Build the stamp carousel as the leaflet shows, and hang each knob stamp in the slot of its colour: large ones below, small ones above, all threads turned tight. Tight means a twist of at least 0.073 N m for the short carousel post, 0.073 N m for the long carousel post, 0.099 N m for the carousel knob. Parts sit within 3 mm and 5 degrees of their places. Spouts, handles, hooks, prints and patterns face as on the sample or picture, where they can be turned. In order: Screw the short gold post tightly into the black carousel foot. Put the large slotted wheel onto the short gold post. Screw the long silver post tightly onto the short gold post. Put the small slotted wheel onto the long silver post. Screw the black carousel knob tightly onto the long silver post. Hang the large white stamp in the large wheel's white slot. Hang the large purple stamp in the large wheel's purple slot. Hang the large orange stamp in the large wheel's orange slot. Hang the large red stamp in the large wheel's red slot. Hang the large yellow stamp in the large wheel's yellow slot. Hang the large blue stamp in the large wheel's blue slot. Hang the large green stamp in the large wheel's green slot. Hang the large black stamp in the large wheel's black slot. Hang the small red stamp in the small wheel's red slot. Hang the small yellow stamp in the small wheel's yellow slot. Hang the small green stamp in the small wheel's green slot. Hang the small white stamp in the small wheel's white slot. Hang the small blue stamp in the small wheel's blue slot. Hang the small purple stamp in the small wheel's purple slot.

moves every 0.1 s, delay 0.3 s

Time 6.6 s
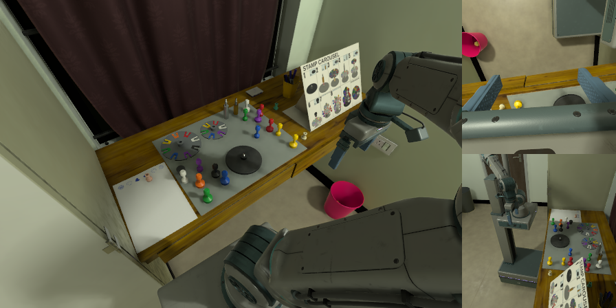C548 R577608346500600501414500448110e551529264

hold
B500500498
B500500492
B500500483
B500500472
B500500464
B500500456
B500500449
R501500499 B500500442
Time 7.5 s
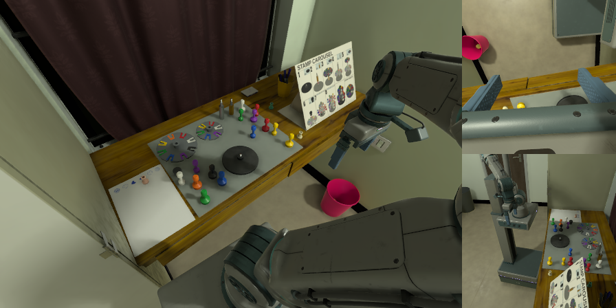C548 R577608346500600501414501448110e551529263

B500500436
B500500431
B500500425
B500500420
B500500416
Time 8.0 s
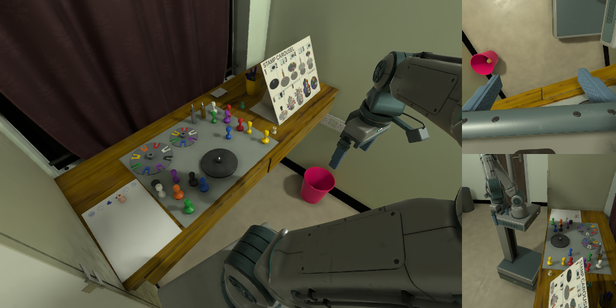C548 R578608346500600501414500448110e551529264

B500500414
B500500412
B500500411
B500500411
B500500412
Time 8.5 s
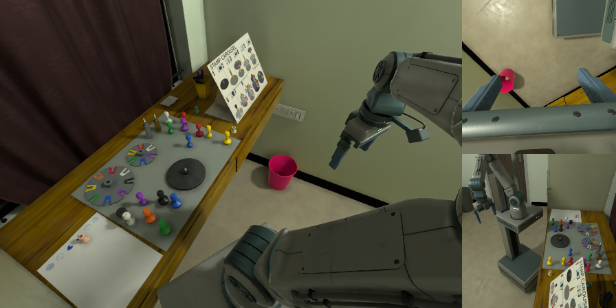C548 R578608346500600501414500448110e551529263

B500500414
B500500417
B500500421
B500500425
B500500430
